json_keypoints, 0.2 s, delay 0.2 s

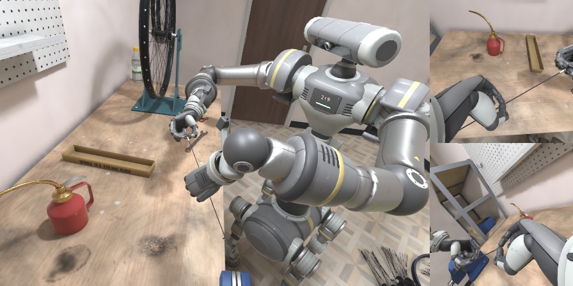R 602 -175 1084, 35 90 -27, 93 -36 0, 0, tips 14 31 90, 16 44 92, 5 36 58, -8 34 51, -18 33 47. L 645 -54 1045, -59 -32 -74, -79 42 45, 0, tips 15 -33 91, 16 -43 92, 6 -37 57, -8 -34 51, -18 -34 47. Camera 938 215 1413, -64 -55 -54, -71 69 13
{"right": {"points": [559.8, -282.6, 1116.5, 592.3, -171.1, 1084.4, 610.9, -178.4, 1084.4], "thumb": [14.4, 30.6, 90.5], "index": [15.7, 44.5, 91.9], "middle": [5.4, 36.2, 58.1], "ring": [-7.9, 34.4, 51.2], "little": [-18.0, 33.0, 46.8]}, "left": {"points": [715.3, -15.6, 1134.3, 636.6, -49.9, 1049.8, 652.4, -58.2, 1040.9], "thumb": [14.6, -33.2, 90.5], "index": [15.9, -43.1, 91.7], "middle": [5.5, -36.6, 57.4], "ring": [-8.2, -34.4, 50.9], "little": [-18.1, -33.9, 46.5]}}

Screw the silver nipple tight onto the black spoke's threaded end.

{"right": {"points": [558.7, -281.9, 1114.0, 594.7, -169.4, 1090.5, 607.6, -177.9, 1077.9], "thumb": [15.2, 34.0, 88.9], "index": [16.6, 41.9, 90.3], "middle": [5.4, 36.2, 58.0], "ring": [-7.9, 34.0, 51.4], "little": [-17.9, 33.0, 46.8]}, "left": {"points": [715.3, -15.8, 1134.3, 636.6, -50.0, 1049.8, 652.4, -58.3, 1040.9], "thumb": [15.3, -36.0, 89.3], "index": [16.3, -40.8, 90.4], "ring": [-8.3, -34.6, 51.1], "little": [-17.9, -33.9, 46.5]}}
